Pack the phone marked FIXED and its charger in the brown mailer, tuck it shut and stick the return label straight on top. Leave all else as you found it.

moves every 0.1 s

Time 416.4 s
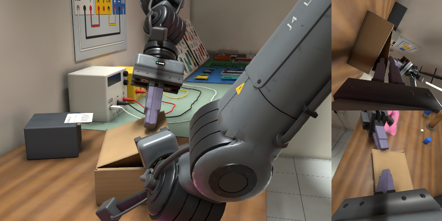C515 R492551413487579440402479493000e516458519 L493554394479512597469405505016e550472317

R502507500 L507496470
R503513500 L505497476
R503517500 L503498486
R503517501
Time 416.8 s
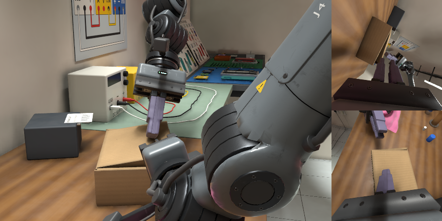C515 R493556413487579440402479493000e517461517 L495553383479512597469405505016e552469313

R501514501 L500500501
R501511501
R500506501
hold
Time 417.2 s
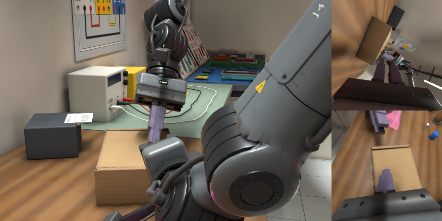C515 R493560413487579440402479493000e518463516 L495553383479512597469405505016e552469313

hold
R493486502501500498500 L494499511498494498503
R483472505501500497510 L487498521495488497507
R471467508500500496507 L483497527493486496500
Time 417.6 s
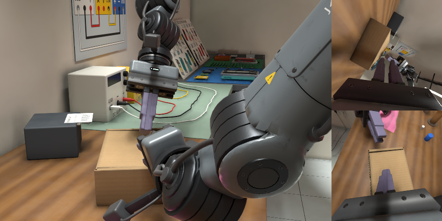C515 R488552415489580441402482493000e515459517 L492553390468517593465406506016e555470313

R464469508500500494509 L481497527493484496510
R460468508501500493500 L482497527493483496500e509503500
R460468509501499493500 L483496528492483496503e506504503
R460469510500499494500 L483496528492484496500
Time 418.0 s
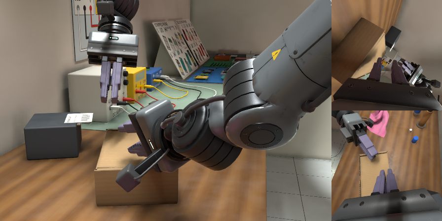C515 R470538418498581441401492493008e509448516 L483551402448530580458409507029e559471313

R461470510500500494504 L484497528493484496503
R466473508501500494500 L485498528493483496500
R471477506501500495500 L486497529493483496500
R484487504 L487497529493484496500
